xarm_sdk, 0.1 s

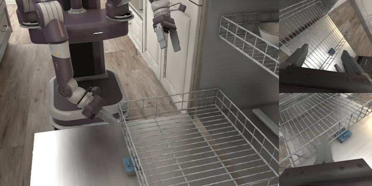R 454 71 141, 39 70 -59, 87 -49 0, 0. L 356 331 393, 68 5 -73, 51 -75 42, 94. Camera 1337 -52 823, -82 21 -53, 25 97 0
right.set_servo_cartesian([453.7, 71.4, 140.8, -179.8, -53.8, 60.6])
right.set_gripper_position(0)
left.set_servo_cartesian([355.8, 331.2, 392.7, 150.3, -32.5, 51.2])
left.set_gripper_position(850)

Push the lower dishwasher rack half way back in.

right.set_servo_cartesian([453.7, 75.2, 136.7, -180.0, -53.8, 60.6])
right.set_gripper_position(3)
left.set_servo_cartesian([355.9, 331.2, 392.5, 150.2, -32.5, 51.2])
